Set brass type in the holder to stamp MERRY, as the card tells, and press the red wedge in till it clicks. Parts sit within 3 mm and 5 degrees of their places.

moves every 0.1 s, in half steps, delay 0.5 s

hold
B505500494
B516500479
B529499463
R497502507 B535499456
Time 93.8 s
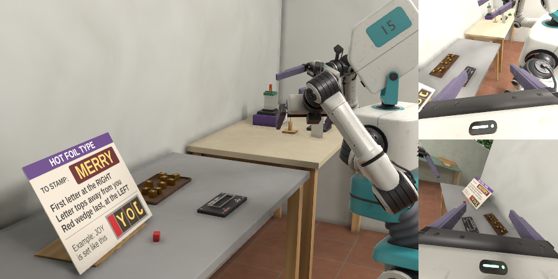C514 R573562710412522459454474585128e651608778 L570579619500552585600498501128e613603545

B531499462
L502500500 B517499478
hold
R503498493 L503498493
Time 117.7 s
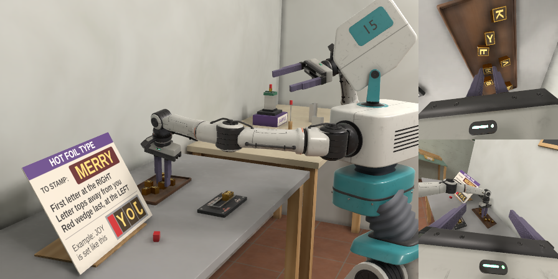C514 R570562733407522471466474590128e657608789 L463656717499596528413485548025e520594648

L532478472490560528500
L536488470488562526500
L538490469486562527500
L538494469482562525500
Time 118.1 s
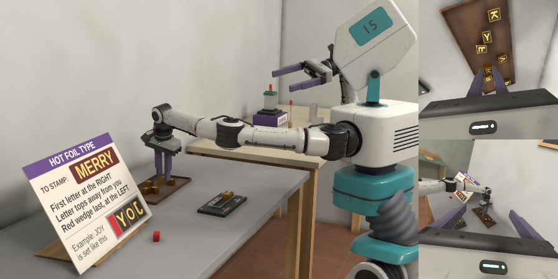C514 R570562733407522471466474590128e657608789 L463650717496596528418481554025e520592646

L539498467479562522500
L539500467479564518500
L539500467478564516500e507494470
L541500467476562514500
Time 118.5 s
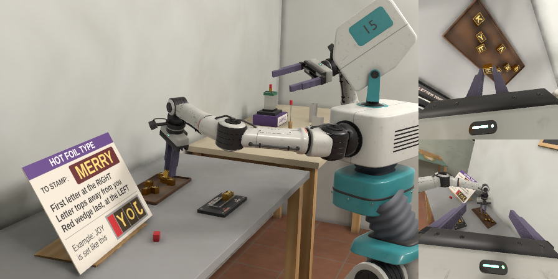C514 R570562733407522471466474590128e657609789 L470644711487596525454472584025e520590632

L541500467476564512500
L541502467473564508500
L541500467473564507500
L541500469472564503500
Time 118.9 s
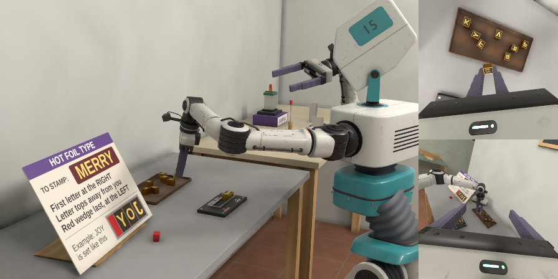C514 R570562733407522471466474590128e657609789 L479643704480596519504482598025e522590623

L541500469471562499500
L543502467471562497500
L543502465473564494500
L543502465472564490500e502492498
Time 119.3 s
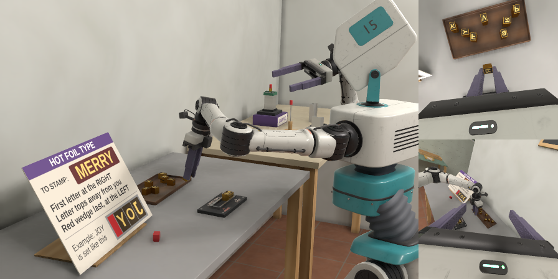C514 R570562733407522471466474590128e657608789 L488643696478597511552502586025e523589617

L543502467471562486500
L543502469473562482500
L543504469474562480500
L541506467476558478500
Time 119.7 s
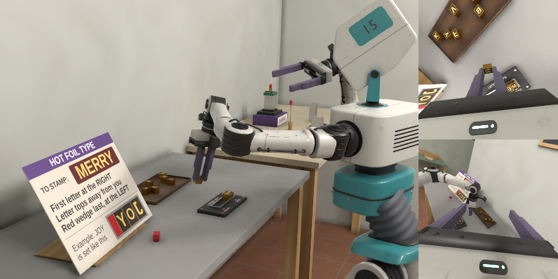C514 R570562733407522471466474590128e657608789 L498644689480598500586518549025e524589616

L538510469478554477500
L527514479485540480500
L518514487490524487500
L509508492495512495500
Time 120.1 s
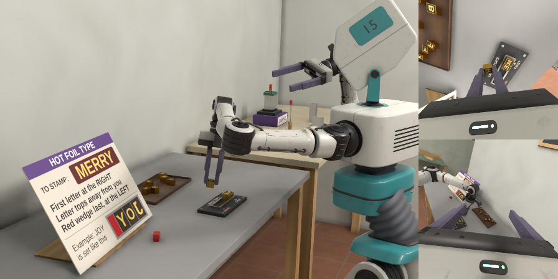C514 R570562733407522471466474590128e657608789 L507644681486598488599513499025e524588616

hold
hold
L498500502
hold
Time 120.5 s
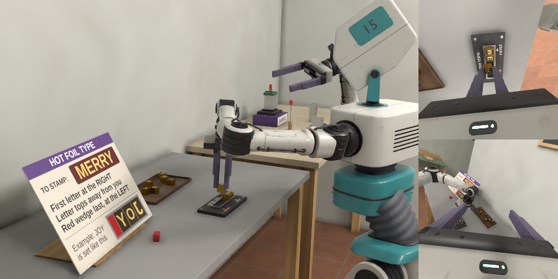C514 R570562733407522471466474590128e657608789 L515646675495597476591495460025e523589617

L500500500
hold
hold
L502506498503498504500
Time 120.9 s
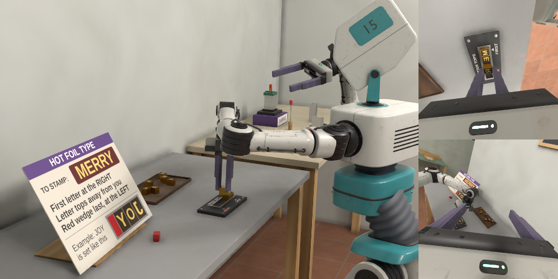C514 R570562733407522471466474590128e657608789 L516648674496597474589492455025e523589617

L502514498503498508500
L502518498
L502520500
L500518500
L500514502
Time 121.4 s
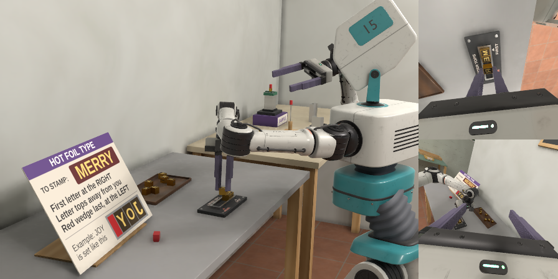C514 R570562733407522471466474590128e657608789 L516648674496597475589492455025e523590617

L500512502
L502510502
L502506502
L503502504
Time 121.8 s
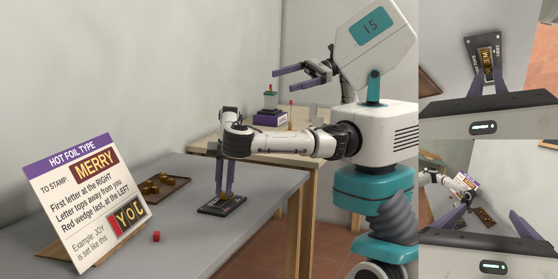C514 R570562733407522471466474590128e657608789 L517652674493597476589495456025e524591615

hold
hold
hold
hold
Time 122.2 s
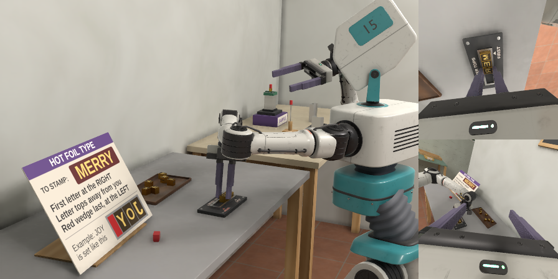C514 R570562733407522471466474590128e657608789 L517655674493597476590495456025e524591615

hold
L500502500500500500514
hold
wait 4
L498488500
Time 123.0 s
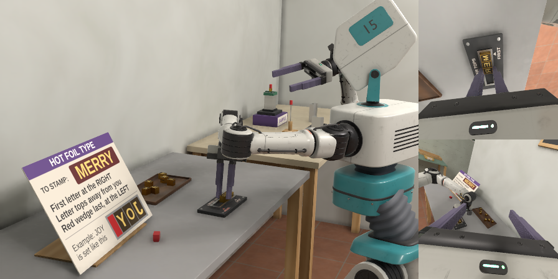C514 R570562733407522471466474590128e657608789 L517655675493597476589496455025e524591616

L498468502
L485458519507514503500e501482504
L461458547517538505500e502482498
L440468569524556508500
L430482580522564511500
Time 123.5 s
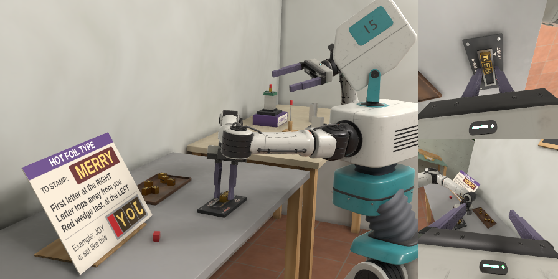C514 R570562733407522471466474590128e657608789 L517655675493597476589495456039e524592616

L427492585516566514500
L423496588513568516500
L421498588509568519500
L421498586505568519500e492496538
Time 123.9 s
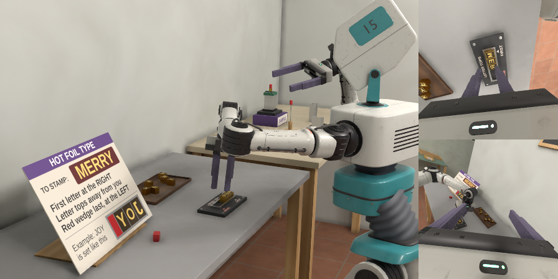C514 R570562733407522471466474590128e657608789 L513647680488598483583500444039e524589616

L423500588499568520500e492490550
L421500588493568519500
L423502586489568518500
L426510581485564519500
